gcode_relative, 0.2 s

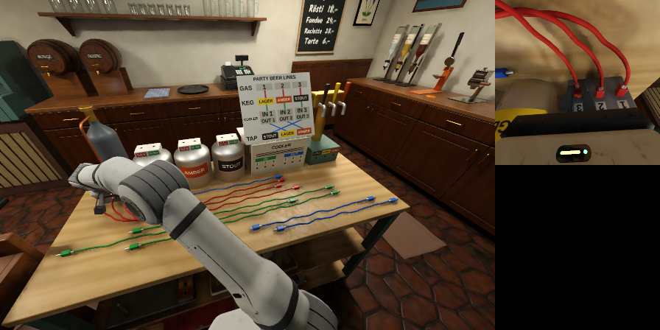R 632 505 857, 50 2 -86, -4 100 0, 15. Base. Camera 8 129 1396, 78 -20 -60, -24 -97 0

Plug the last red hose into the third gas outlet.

G91 G1 X4.8 Y0.0 Z0.0 A0.0 B0.0 C0.0 S0.0
